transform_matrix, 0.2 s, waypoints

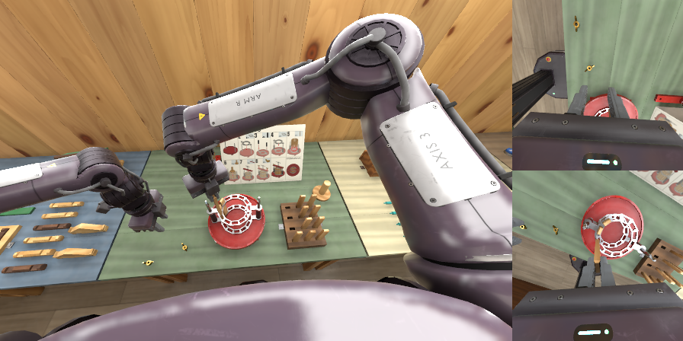R 414 101 299, 0 0 -100, 48 -88 0, 9. L 377 285 221, 1 0 -100, 100 -3 1, 34. Base. Camera 131 -5 776, 61 -7 -79, -10 -99 0
right matrix: 0.879 0.476 -0.001 0.414 0.476 -0.879 0.000 0.101 -0.001 0.000 -1.000 0.299; gripper: 0.009
left matrix: 0.031 1.000 0.005 0.377 1.000 -0.031 -0.004 0.285 -0.004 0.006 -1.000 0.221; gripper: 0.034
base: 0.000 0.000 0.000

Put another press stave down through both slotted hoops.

right matrix: 0.879 0.476 -0.001 0.414 0.476 -0.879 0.000 0.100 -0.001 -0.001 -1.000 0.284; gripper: 0.000
left matrix: 0.031 1.000 0.005 0.377 1.000 -0.031 -0.005 0.285 -0.005 0.006 -1.000 0.221
